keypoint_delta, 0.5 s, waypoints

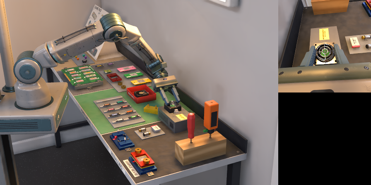R 123 845 1785, 32 57 -76, -92 0 -39, 45. Base. Camera 943, -1 41 91, 100 3 0

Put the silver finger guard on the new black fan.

R501503499509501506487500496 B500500500
